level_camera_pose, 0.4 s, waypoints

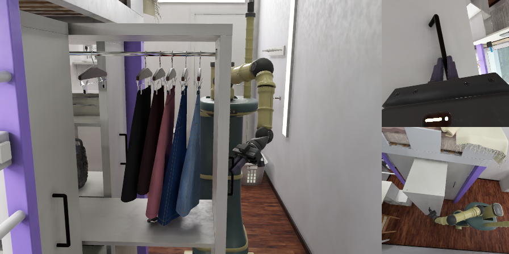R 169 431 1260, -66 50 -56, 65 0 -76, 11. Camera 1381, 0 20 98, 100 -1 0
R542608565434550444565500424011

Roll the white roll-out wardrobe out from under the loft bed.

R570608565436550442566499425000
